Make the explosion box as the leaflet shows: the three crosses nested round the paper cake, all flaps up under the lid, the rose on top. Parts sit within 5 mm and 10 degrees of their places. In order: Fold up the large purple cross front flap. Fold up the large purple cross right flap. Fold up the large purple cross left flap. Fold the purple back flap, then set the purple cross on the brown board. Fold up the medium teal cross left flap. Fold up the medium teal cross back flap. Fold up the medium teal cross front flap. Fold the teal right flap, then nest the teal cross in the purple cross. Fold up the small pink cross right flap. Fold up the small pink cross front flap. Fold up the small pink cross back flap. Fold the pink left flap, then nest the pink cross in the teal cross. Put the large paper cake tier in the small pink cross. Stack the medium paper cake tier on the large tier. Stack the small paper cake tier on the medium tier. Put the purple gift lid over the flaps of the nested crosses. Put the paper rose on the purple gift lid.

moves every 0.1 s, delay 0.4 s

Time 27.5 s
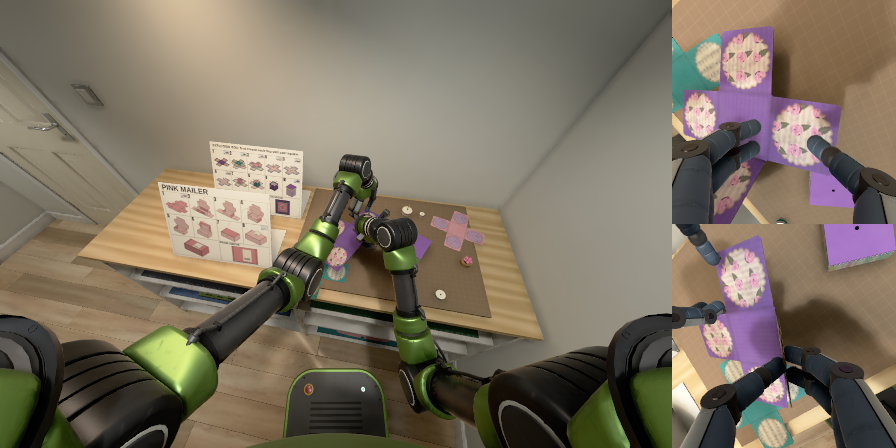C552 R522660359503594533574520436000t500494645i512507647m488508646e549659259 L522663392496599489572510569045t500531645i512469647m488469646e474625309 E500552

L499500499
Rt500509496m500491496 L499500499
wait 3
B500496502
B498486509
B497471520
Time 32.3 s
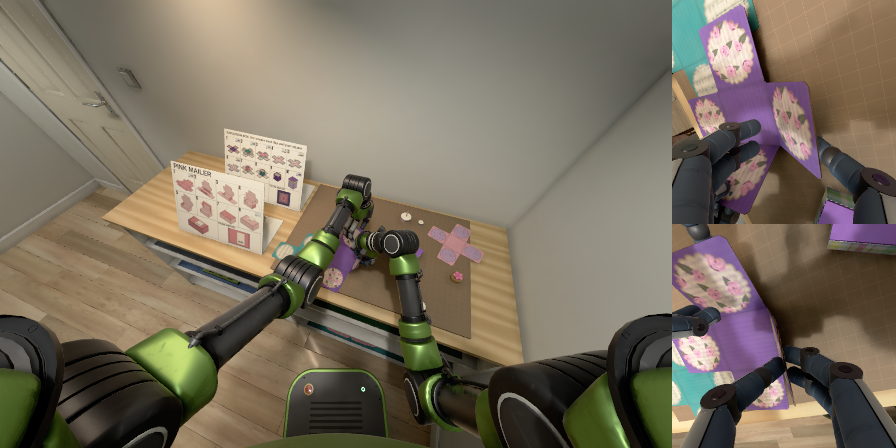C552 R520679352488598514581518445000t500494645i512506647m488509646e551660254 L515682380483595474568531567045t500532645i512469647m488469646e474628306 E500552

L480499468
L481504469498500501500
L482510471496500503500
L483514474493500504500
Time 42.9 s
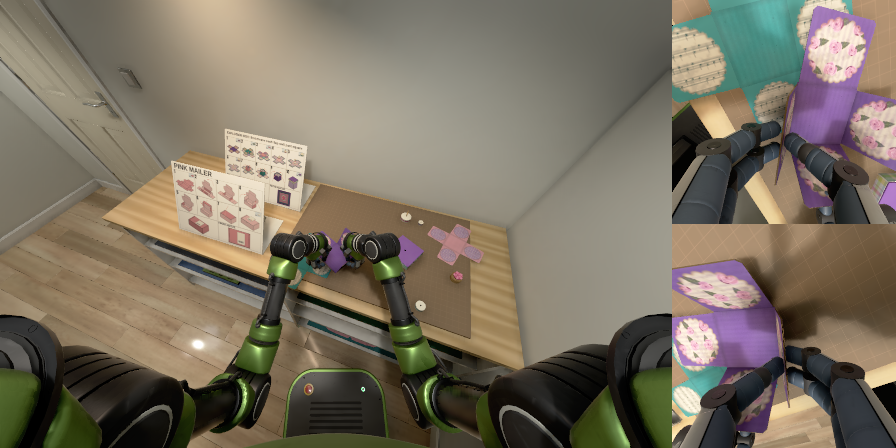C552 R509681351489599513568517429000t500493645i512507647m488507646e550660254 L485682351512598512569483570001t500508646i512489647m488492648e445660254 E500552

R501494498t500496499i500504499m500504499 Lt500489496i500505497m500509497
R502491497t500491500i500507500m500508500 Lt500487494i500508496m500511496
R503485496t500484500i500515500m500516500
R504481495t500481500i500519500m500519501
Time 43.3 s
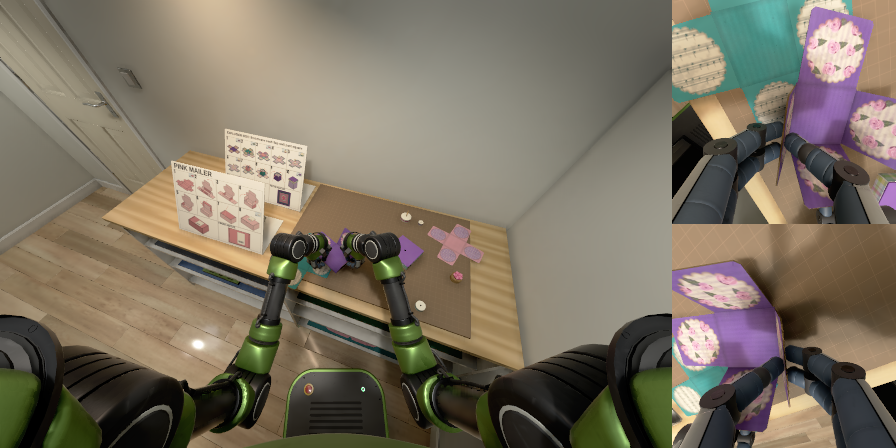C552 R509681351489599513568517429000t500492646i512509647m488509646e550660254 L485682351512598512569483570000t500508646i512492647m488492647e445660254 E500552

R504481496m500514501 Lt500489495
R503487497 Li500509496m500510495
Rt500497500i500503500m500503500
hold
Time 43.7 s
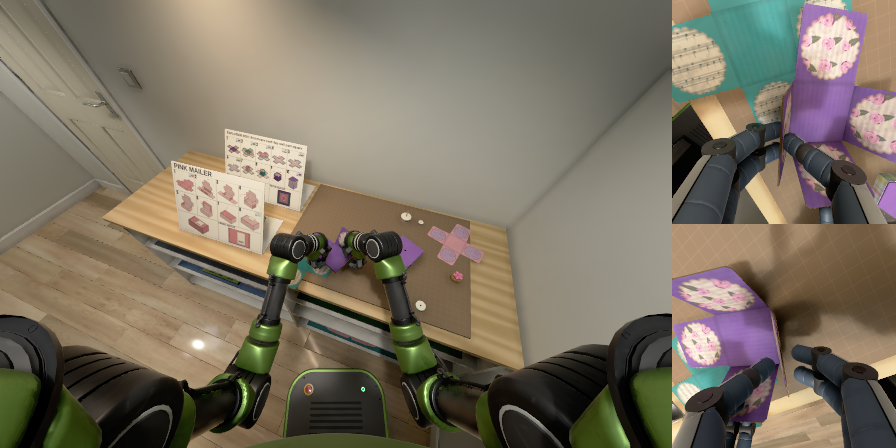C552 R510678351489599513568517429023t500479646i512519647m488520646e550660254 L485682351512598512569483570000t500506646i512492647m488493647e444660254 E500552

hold
hold
hold
hold
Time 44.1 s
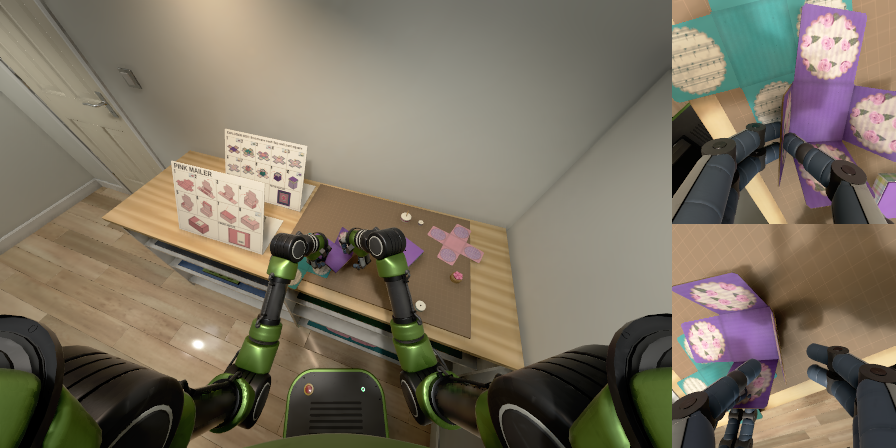C552 R511673350489599513568517429044t500469645i512530647m488530647e549660255 L485682351512598512569483570000t500506646i512492646m488493647e445660254 E500552

L501499499
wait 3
R486491515498500498500 L500494497502502501500
R473482532495500496500 L501488496504504503500
R458475549491499493500 L500483495507506505500
R452476554487499491500 L497482495509508507500
R447483553485499489500 L493483494511510508500
R446490547484499488500 L489484494512511509500
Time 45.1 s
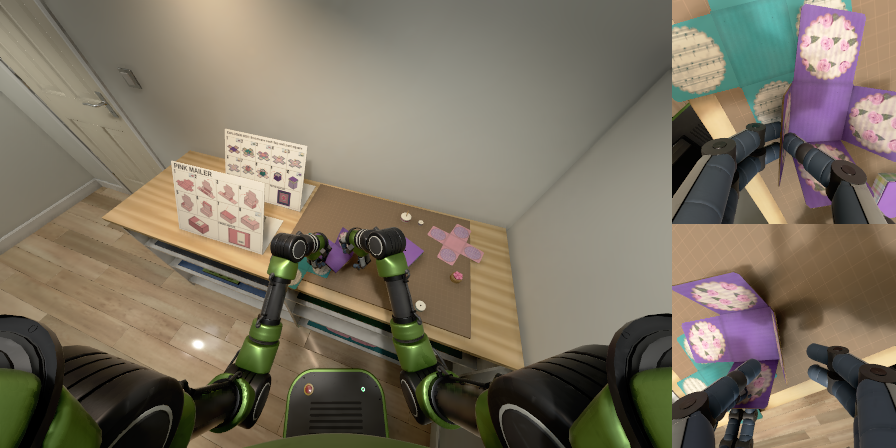C552 R510673351489599512568516428045t500469646i512530647m488531647e549659257 L485681351512598513570483569000t500506646i512492646m488493647e444660254 E500552

R444499542485499489500 L487485495512510509500
R443505539486499490500 L485487495510509509500
R446509535489499492500 L486490496508508508500
R451511532491499493500 L488493497506506507500
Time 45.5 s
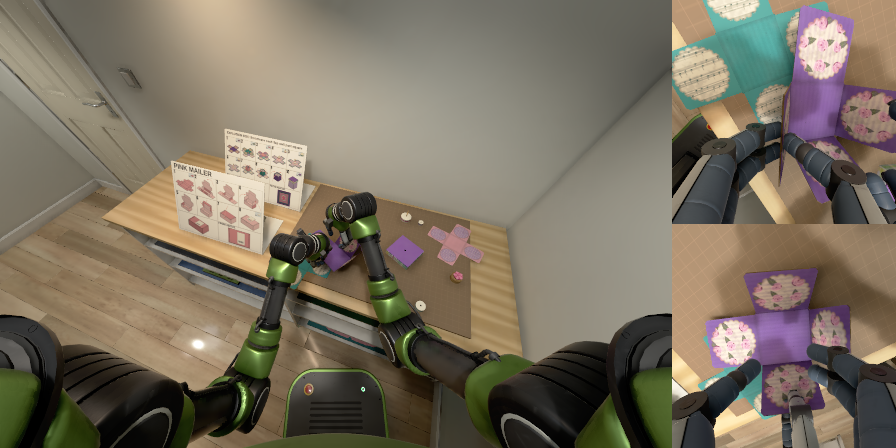C552 R496666367499600499569500428045t500469646i512530647m488531647e537650284 L484676350506598521577482562000t500506646i512492646m488493647e444660251 E500552

R462514524494499495500 L492495497505505505500
R478518513496499497500 L496497498
R493520501498500499500
R504517492499500500500
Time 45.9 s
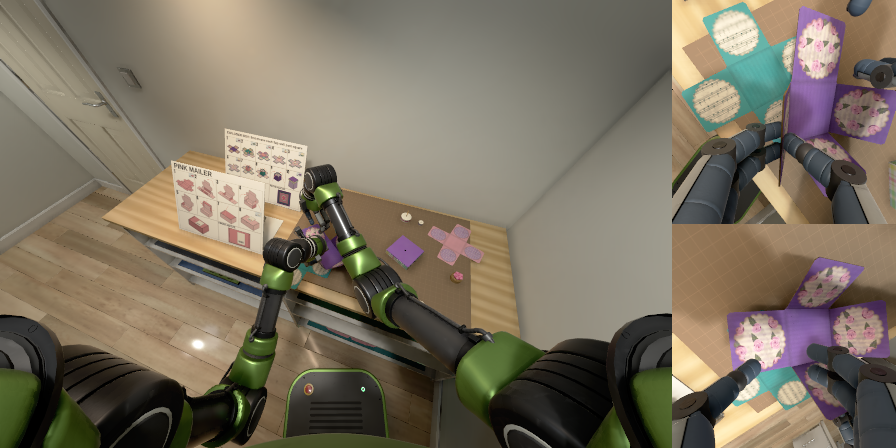C552 R477667381511598481569479431045t500469646i512530647m488531647e521631305 L479671349500595533585483550000t500506646i512492646m488493647e443660247 E500552

R509511488
R511507485 L501499499
R510503486 L500500500499500499500
R508500488 L499503502497500498500
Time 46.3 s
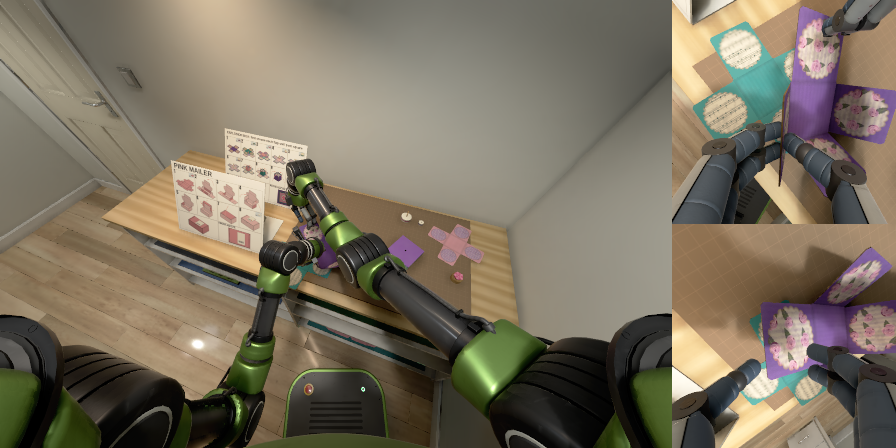C552 R468672387517595475568470433045t500469646i512530647m488531647e513615314 L477670348497593537588485546000t500506646i512492646m488493647e443660245 E500552

R508501491499500499500 L497508505493499496500
R509507496498500498500 L495514508489499493500
R513513498t500502500 L493520510486500491500
R518517499 L492523511484500489500
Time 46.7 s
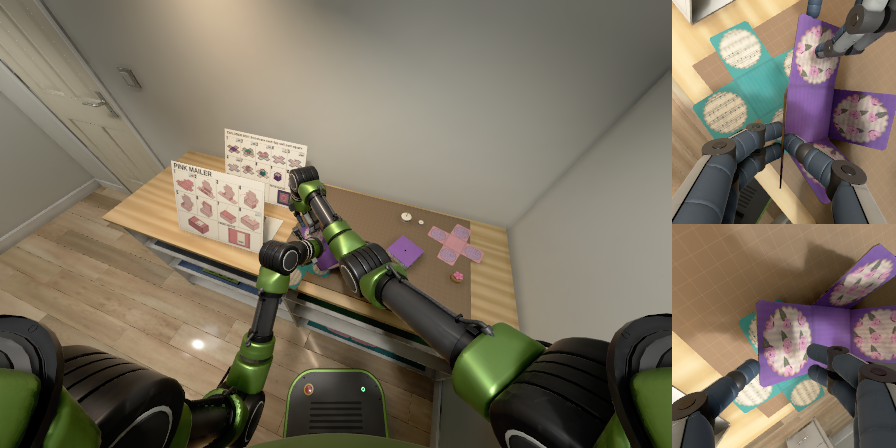C552 R470676383517595475568470433046t500468646i512530647m488531647e515622310 L477670348497593536588485546000t500506646i512492647m488494647e443660245 E500552

R522515497501500501500 L493522511485500490500
R526508494503500502500 L494518509487500492500
R528500488504500503500t500502499 L496513506491500494500
R527493480504500503500
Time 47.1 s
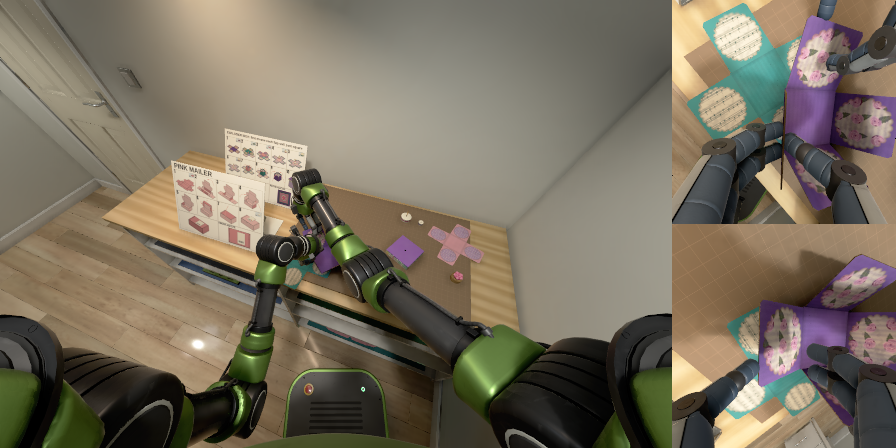C552 R473677382518595473568468434046t500467646i512530647m488531647e517624309 L476675350504597526586484548000t500506646i512492647m488494646e444660251 E500552

R523490474503500502500
R521490470t500501500
R521495469
R521501469499500499500
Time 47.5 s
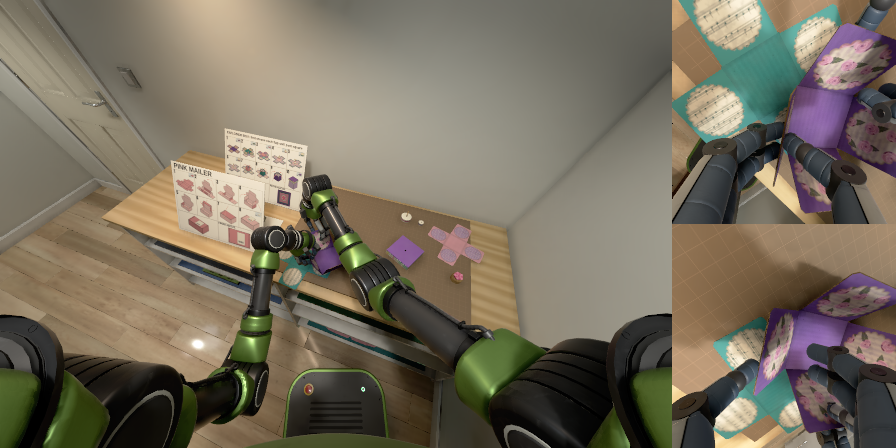C552 R481681380516596475568471433045t500468646i512530647m488531647e522631304 L474682353514598510585483550000t500506646i512493646m488492647e444659257 E500552

R520507470497500498500
R518512472495500497500
R516516474492500495500t500500501
R514521478491500494500
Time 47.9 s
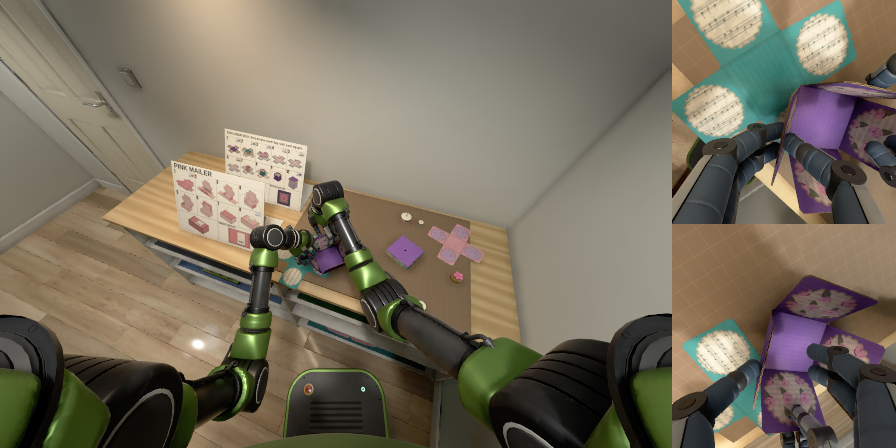C552 R488678372514597479569475432044t500469645i512530647m488531647e528641296 L473682354516598509584482551000t500506646i512494646m488492647e443659259 E500552

R511522482491500494500t500499500
R508521487493500495500
R505515492495500497500
R503509496
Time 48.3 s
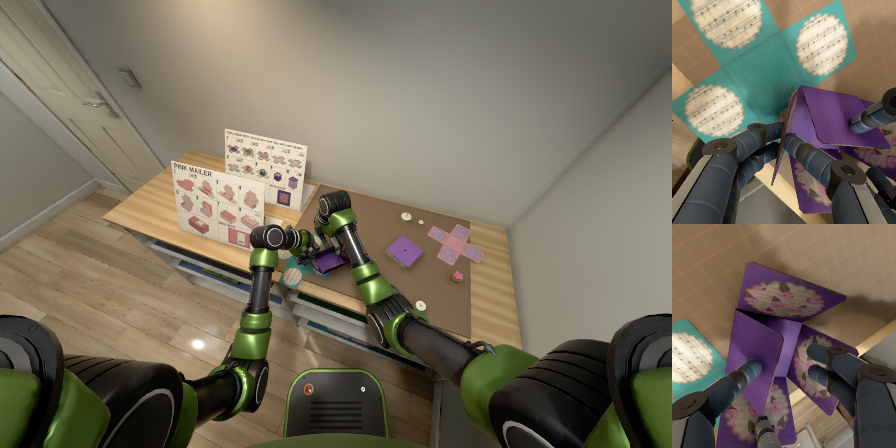C552 R494682362517595474568470433044t500469645i512530647m488531647e532646289 L473682354515598509584482551000t500506646i512493646m488492647e443659259 E500552

hold
hold
R499495500501500501500
R497485504504500503500
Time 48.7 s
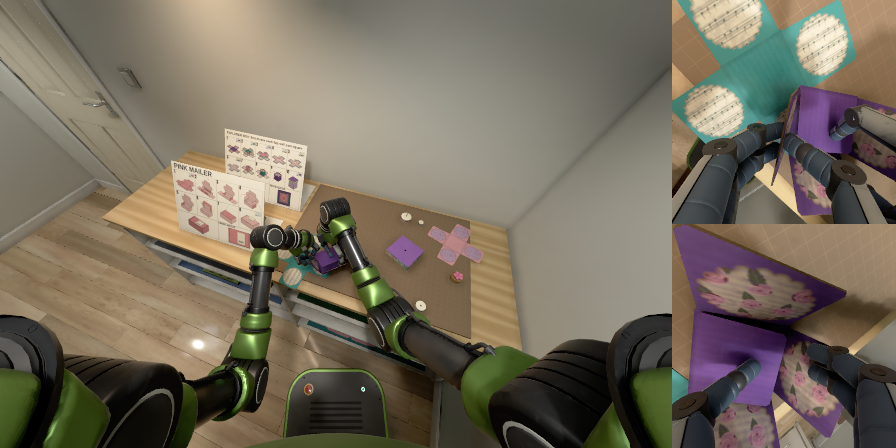C552 R497689357523591466566460436045t500468645i512530647m488531647e532647288 L473682354515598509584482551000t500506646i512493646m488492647e443659259 E500552

R493475511508500505500
R488471519511500506500
R482473527510500506500
R478479533507500505500
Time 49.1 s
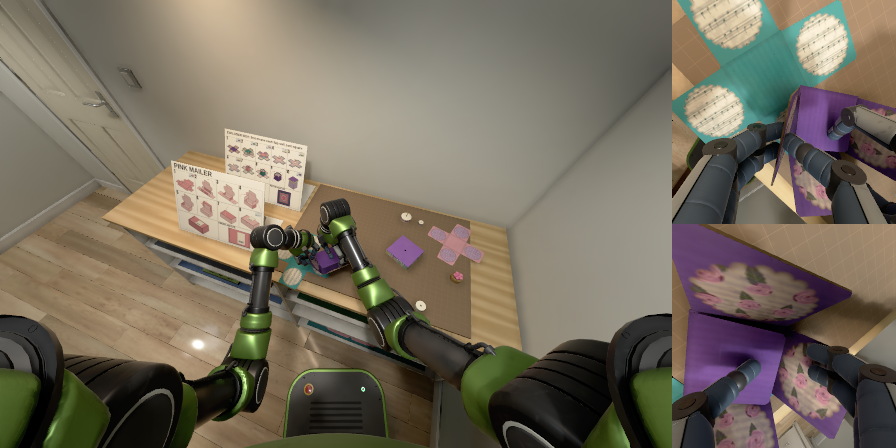C552 R497689357522591465566460437045t500469645i512530647m488531647e532647288 L473682354515598509584482551000t500506646i512493646m488492647e443659259 E500552

R472489537505500503500
R465502538504500502500
R462508537504500502500
R466506535505500503500
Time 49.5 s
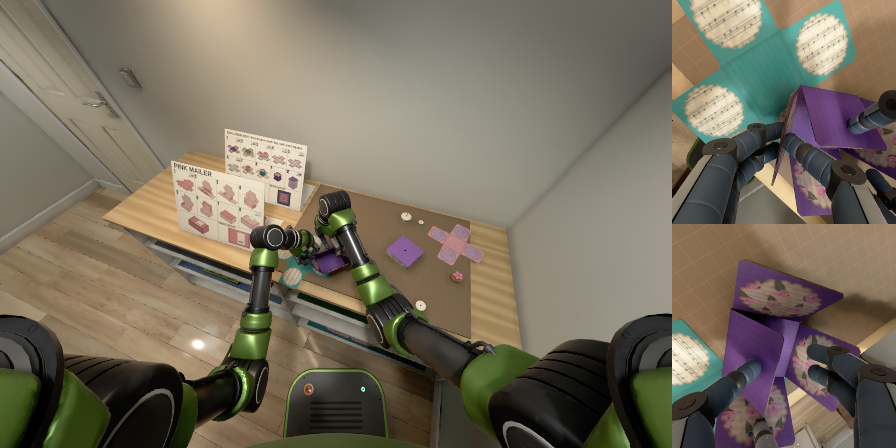C552 R493680364516596476568471433045t500469645i512530647m488531647e531646290 L473682354515598509584482551000t500506646i512493646m488492647e443659259 E500552

R475501530505500503500
R483497522
R490491515
R494478510501500501500
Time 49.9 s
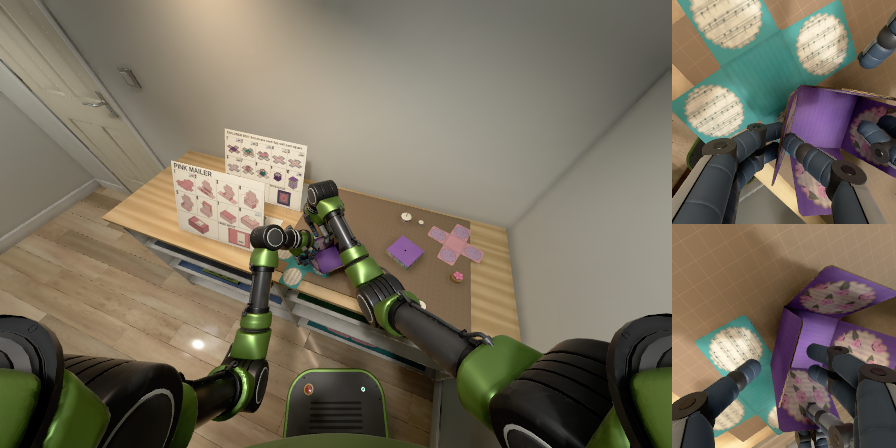C552 R482681377514597479569475432045t500469645i512530647m488531647e525638299 L473682354515598509584482551000t500506646i512493646m488492647e443659259 E500552

R496472507
R498478503
hold
hold
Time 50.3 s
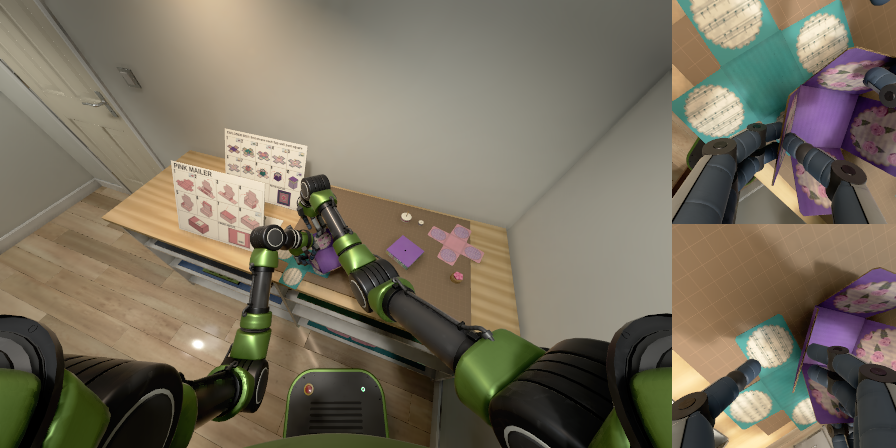C552 R475679385512598483569479431045t500469645i512530647m488531647e521630305 L473682354515598509584482551000t500506646i512493646m488492647e443659258 E500552

R501498499 Li500507497m500513495
hold
hold
hold
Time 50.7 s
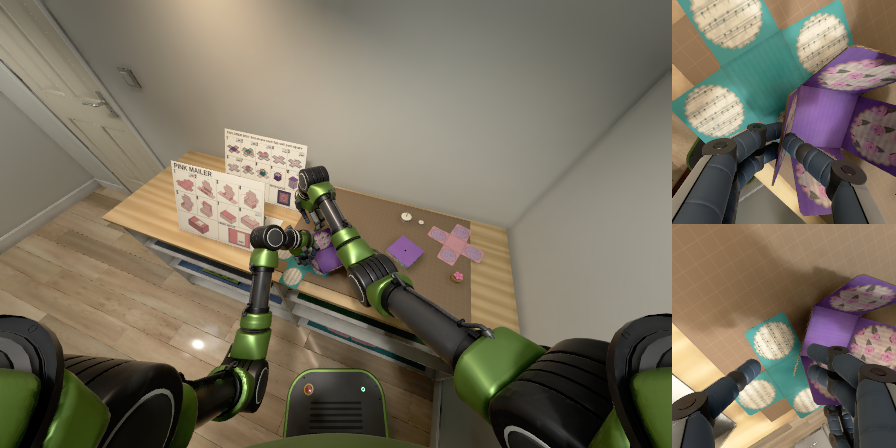C552 R475673386511598483570480431045t500469645i512530647m488531647e520628307 L473682354515598509584482551000t500506646i512493646m488492647e443659258 E500552

hold
R502499499
hold
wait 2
L501494499
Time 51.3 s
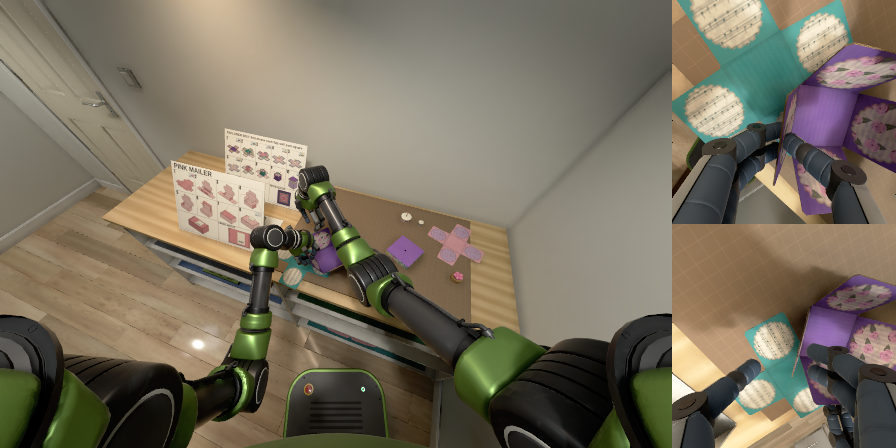C552 R475673386511598483570480431045t500469645i512530647m488531647e520628307 L473682354515598509584482551000t500506646i512493646m488492648e443659258 E500552

L501487499
L501478499
R505495498 L502472500
R523476496501499501500 L509470507500499500500
R546454492502499502500 L517472517500497500500
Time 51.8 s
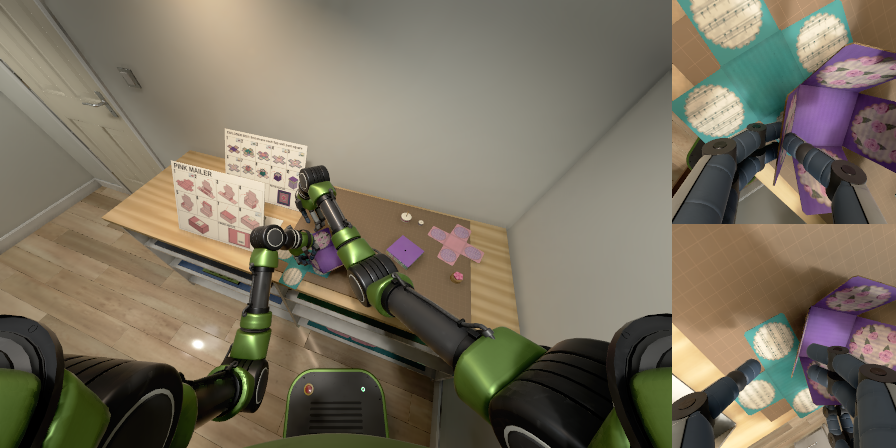C552 R475673386511598483570480431045t500469645i512530647m488531647e520628307 L473682354515598509584482551000t500506646i512493646m488493648e443659258 E500552

R572437485503498503500 L529476529500496500500
R591434477504498503500 L538480538500495500500
R599447464505497504500 L547485546500494500500
R596465453505497504500 L551489551501492499500
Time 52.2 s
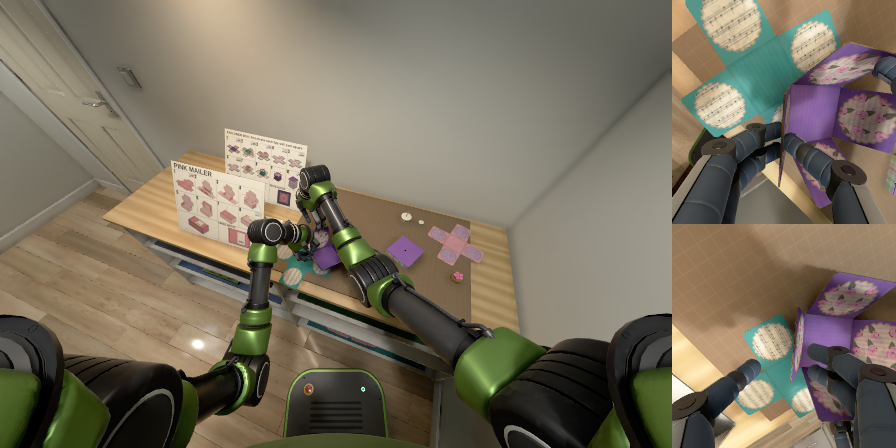C552 R477671386511598483570480431045t500469645i512530647m488531647e521628307 L474674354515598509584482551000t500506646i512492646m488493647e444659262 E500552

R580488443505496504500 L553494553501492499500
R561504438505496503500 L552498552501492499500
R536512439505497503500 L548502549501492499500
R516511445504497503500 L543506544501493499500
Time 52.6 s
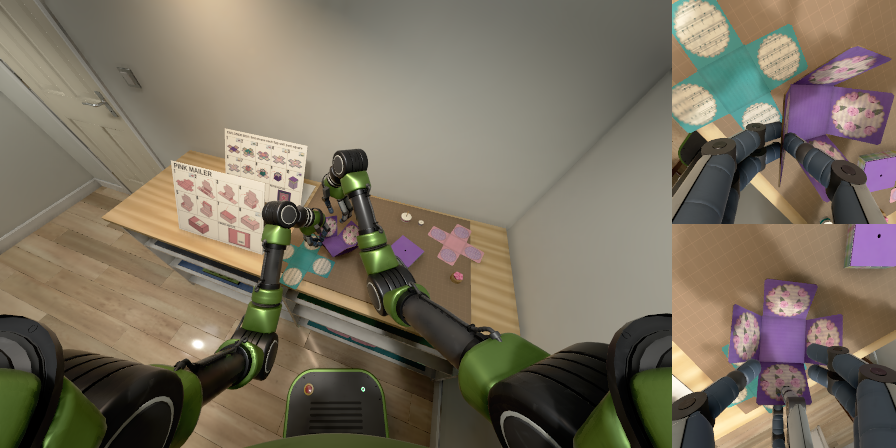C552 R503651380508599489572487432045t500469645i512530647m488531647e534637303 L485667366515598509581483555000t500506646i512492646m488493647e448655275 E500552

R498506456504498503500 L534511536502494499500
R489501468502498502500 L524516526502495499500
R489498481501499501500 L514524515
R493498491 L505530507
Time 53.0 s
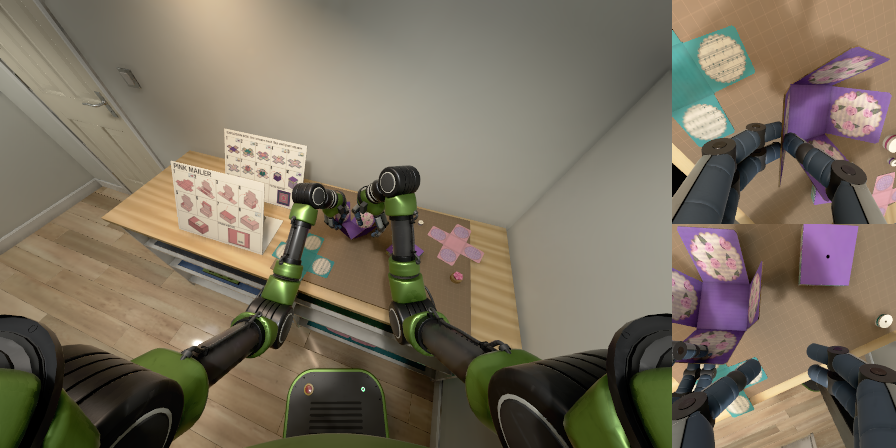C552 R525649361503600496575495434045t500469645i512530647m488531647e546649287 L502666384515598510576482563000t500506646i512492646m488493647e456647290 E500552

L501529502
L499525499
L499517498
L499511498500500500500
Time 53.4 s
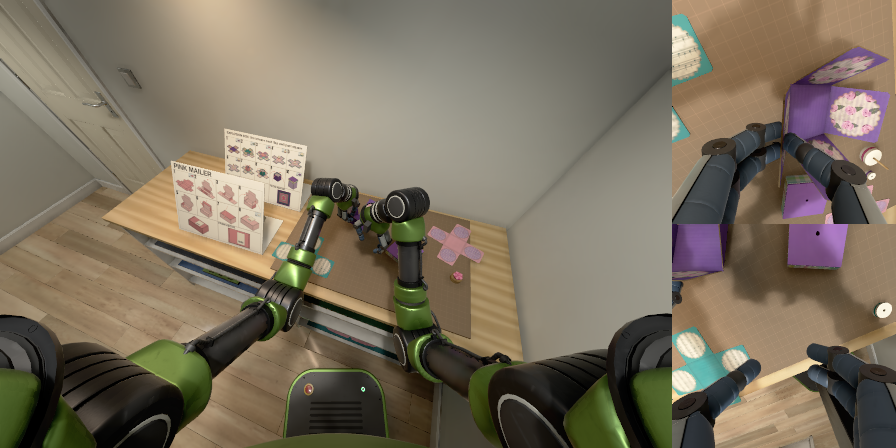C552 R524651349500600500577500436045t500469645i512530647m488531647e547654276 L512671394515598512572481567000t500506646i512492646m488493647e462641297 E500552

L500507499
L500505499t500492496i500506497m500508496
Lt500497499i500502499m500503499
Lt500501500i500499500m500499500
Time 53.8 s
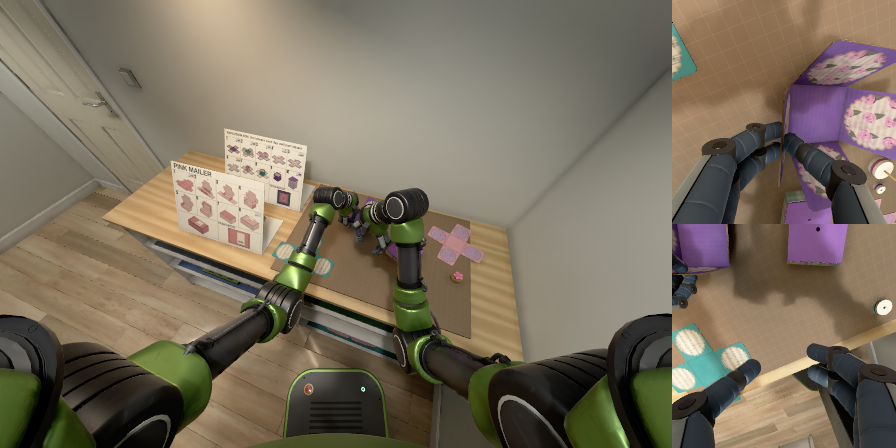C552 R523651349500600500577500436045t500469645i512530647m488531647e547654276 L512680395515598513572481567000t500506646i512492646m488493647e461642296 E500552

Lt500502500i500498500m500498500
Lt500503500i500497500m500497500
Lt500504500i500496500m500496500
Lt500507499i500494500m500494499
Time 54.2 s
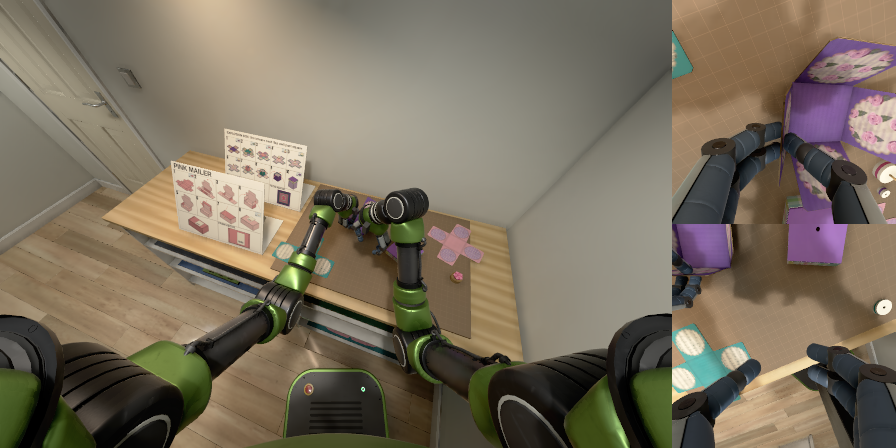C552 R523651349500600500577500436045t500469645i512530647m488531647e547654276 L512682395515598513571481567000t500507646i512492646m488493647e461642296 E500552

Li500497500m500496499
Lt500503500
hold
hold
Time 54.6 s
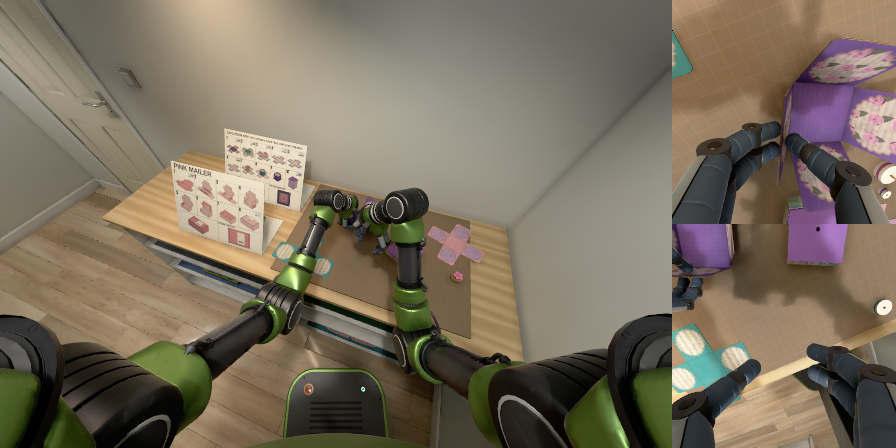C552 R523651349500600499577500436045t500469645i512530647m488531647e547654276 L512683395515598512571481567005t500511646i512488646m488489648e461642295 E500552

hold
hold
hold
R499499499
R498499499
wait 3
L499495498
L497491497
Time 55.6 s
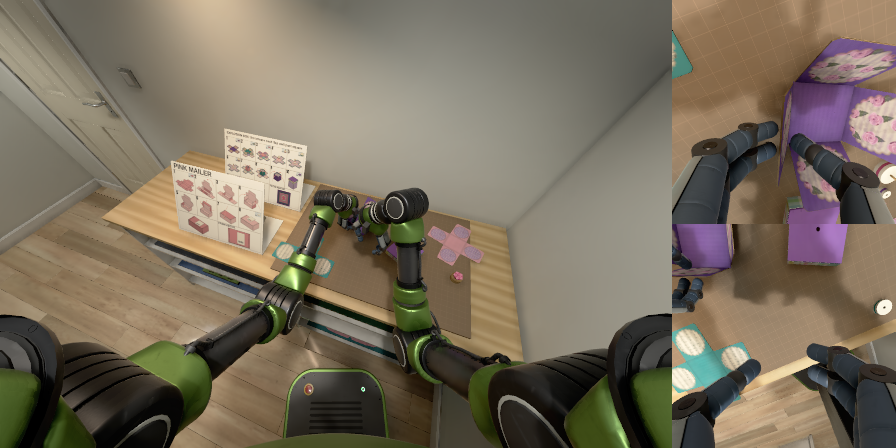C552 R523651349500600500577500436045t500469645i512530647m488531647e547654276 L512682395515598512571481567012t500515646i512486646m488486647e461642295 E500552

L496484496
L494479495
L494474493
R499501499t500504500i500496500m500496500 L492474491
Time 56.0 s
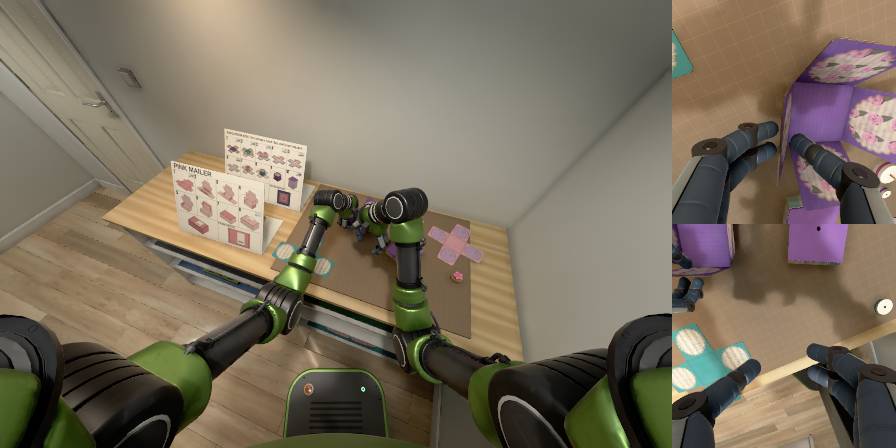C552 R523651349500600500577500436045t500469645i512530647m488531647e547654276 L512682395515598512572481567012t500515646i512486646m488486647e461642295 E500552

R493505500501498502500t500505500i500495500m500495500 L486479485501498500500
R485511502502497504500i500495500m500495500 L478487476502496500500
R476517504503495506500t500505500i500495500m500495500 L467495463503494499500
R469522506504494508500t500505500i500495500m500495500 L458499453504492498500
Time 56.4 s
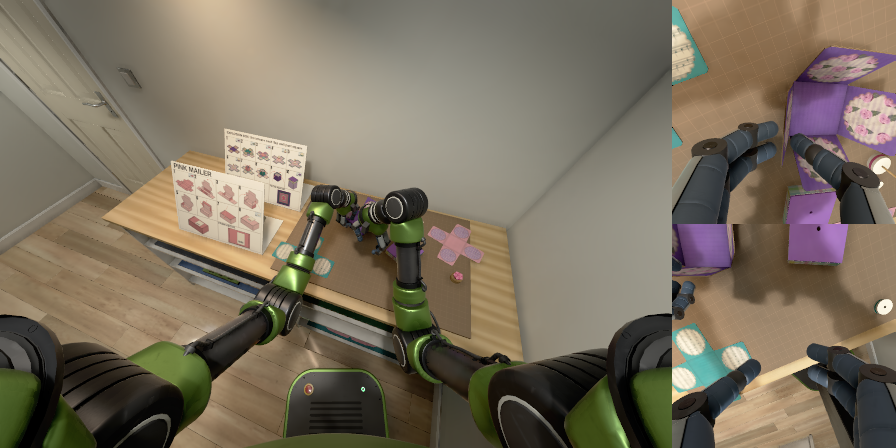C552 R523651349500600500577500436045t500469645i512530647m488530647e547654276 L510675393515598513571481567012t500515646i512486646m488486647e461643295 E500552

R463526508506493510500i500495500m500495500 L449503443504490497500
R459530509506492511500t500504500i500495500m500495500 L442506437505488497500
R457532510507492512500t500504500i500495500m500495500 L438510432505487497500
R456533511508491513500t500504500i500495500m500495500 L436512429506486497500
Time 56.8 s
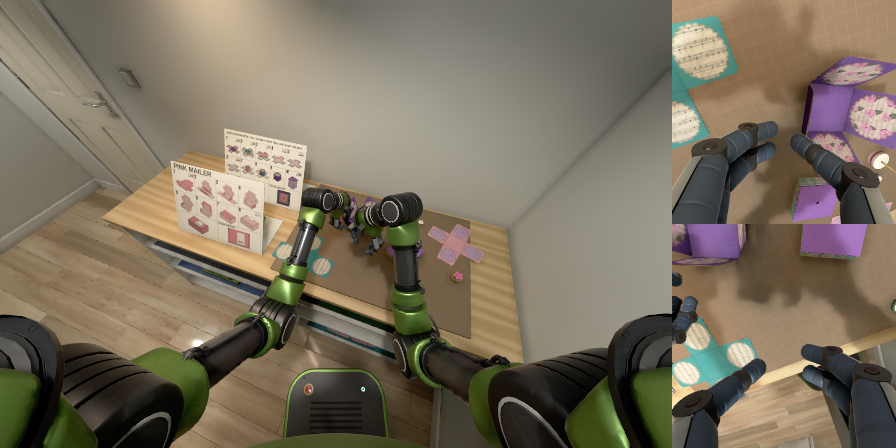C552 R517655350495600501579504439032t500475645i512524647m488524647e546655274 L503671385515598516568478570012t500515646i512486646m488486647e457648288 E500552

R457534511508491513500t500504500i500495500m500495500 L438514430506486496500
R458534510508491513500t500504500i500495500m500495500 L440515432506487496500
R462533509508492511500t500504500i500495500m500495500 L445516438505488496500
R466531508508493510500t500504500i500495500m500495500 L452516446505489497500
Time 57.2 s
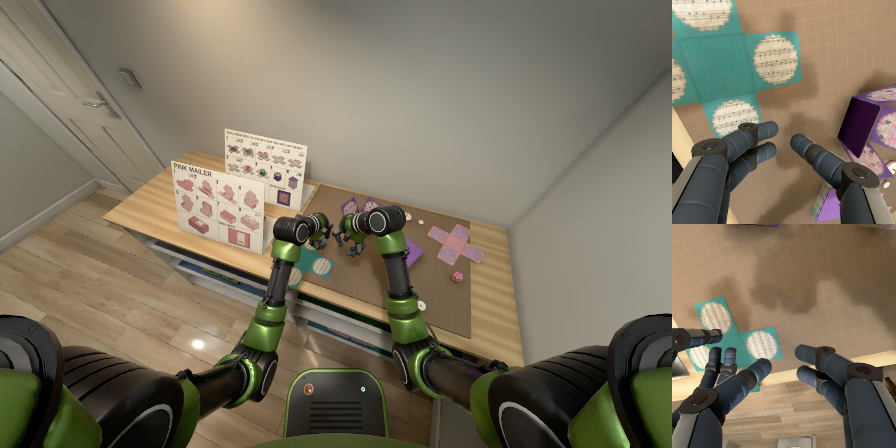C552 R504665354483598507583518447021t500480645i512518647m488519647e546657269 L484673365516596524557471577012t500515646i512486646m488486647e447658264 E500552

R474527507507495508500t500504500i500495500m500495500 L462515457504491497500
R481523504505496507500t500504500i500495500m500494500 L473514469503493498500
R489515502t500504500i500495500m500494500 L484510481
Rt500504500i500495500m500495500
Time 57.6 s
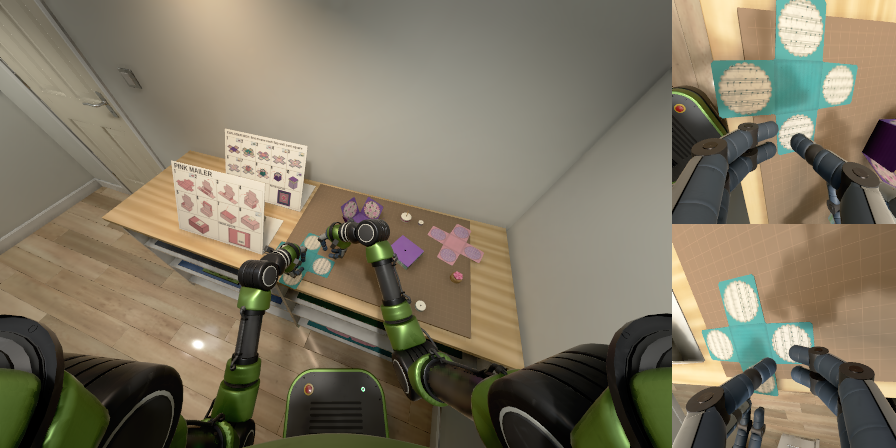C552 R490676358469594513584534458011t500485645i512513647m488513647e546658266 L464678343516593533544463582012t500515646i512486646m488486647e441660232 E500552

R499502500t500504500
Rt500504500
Rt500501499i500498499m500497499 L500500499500500500500
Rt500504498i500495498m500495498
